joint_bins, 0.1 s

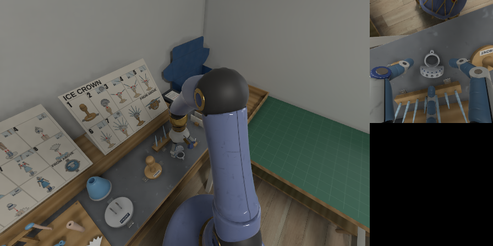R joints -6 26 4 115 -3 40 -69, 466 70 68, -1 0 -100, 15 99 0, 81, tips 0 -49 147, 42 24 147, -42 24 147. Torso joints 501. Base. Camera 18 135 726, 67 -14 -73, -20 -98 0

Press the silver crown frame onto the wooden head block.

127 133 128 126 127 125 129 128 128 129 128 128 128 128 128 128 128 128 128 128 128
